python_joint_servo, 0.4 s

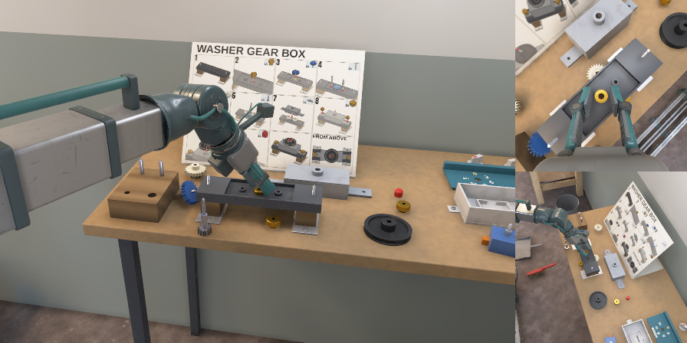R joints 28 89 108 64 -9 -55 -164, 704 -388 74, 43 -38 -82, -66 -75 0, 31. Torso joints 582. Camera -53 -495 507, 87 13 -47, 16 -99 2
arm.servo_j([0.496, 1.552, 0.108, 0.064, -0.162, -0.957, -2.859])
arm.gripper.move(0.031)
torso.move(0.582)

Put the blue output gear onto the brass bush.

arm.servo_j([0.476, 1.605, 0.111, 0.067, -0.125, -1.104, -2.702])
arm.gripper.move(0.070)
